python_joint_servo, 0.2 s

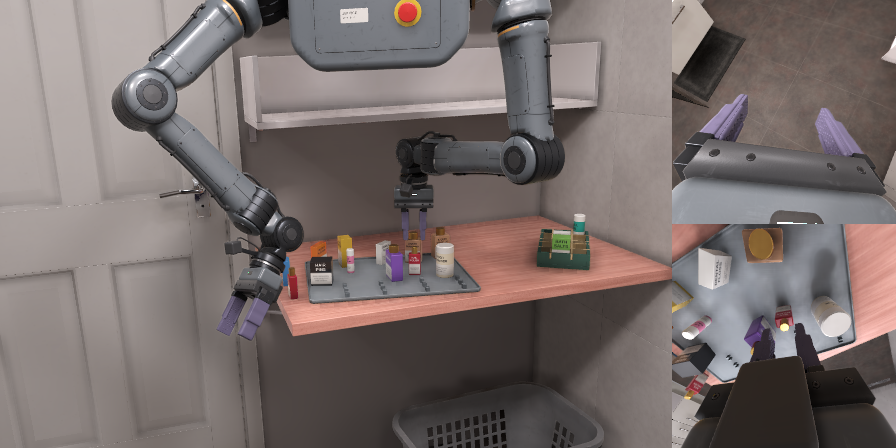R joints -13 10 -39 107 -5 -91 44, 262 -48 110, 0 0 -100, 2 -100 0, 31. L joints -55 32 -37 102 4 -83 -4, -204 271 53, -59 33 -74, 70 67 -26, 94. Torso joints 734. Base. Camera -1236 -111 536, 95 17 -25, 16 -99 -4
right.servo_j([-0.221, 0.179, -0.682, 1.872, -0.085, -1.588, 0.768])
right.gripper.move(0.031)
left.servo_j([-0.958, 0.552, -0.648, 1.789, 0.064, -1.455, -0.075])
left.gripper.move(0.094)
torso.move(0.734)
base.move(0.000, 0.000, 0.000)

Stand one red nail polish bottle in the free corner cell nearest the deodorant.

right.servo_j([-0.219, 0.178, -0.683, 1.858, -0.085, -1.575, 0.768])
